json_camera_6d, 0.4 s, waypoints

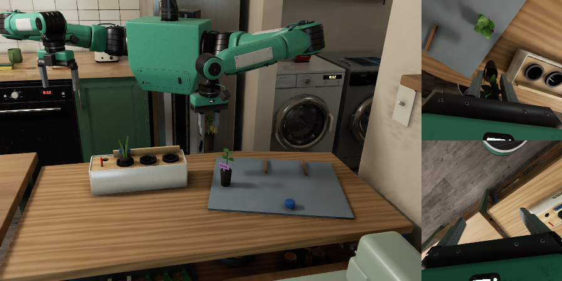R -520 -191 1304, -2 91 41, 96 12 -24, 110. L -7 -34 1222, -1 91 41, -93 14 -33, 34. Base. Camera 643, 2 -91 -41
{"right": {"position": [-0.520, -0.191, 1.304], "rotation": [0.266, -0.396, 0.879, 0.964, 0.124, -0.236], "gripper": 0.110}, "left": {"position": [-0.007, -0.034, 1.222], "rotation": [0.359, 0.389, -0.849, -0.933, 0.136, -0.332], "gripper": 0.034}, "base": [0.000, 0.000, 0.000]}

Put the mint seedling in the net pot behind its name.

{"right": {"position": [-0.520, -0.191, 1.304], "rotation": [0.266, -0.396, 0.879, 0.964, 0.123, -0.237], "gripper": 0.110}, "left": {"position": [-0.066, -0.048, 1.195], "rotation": [0.734, 0.290, -0.615, -0.679, 0.291, -0.674], "gripper": 0.033}, "base": [0.000, 0.000, -0.001]}
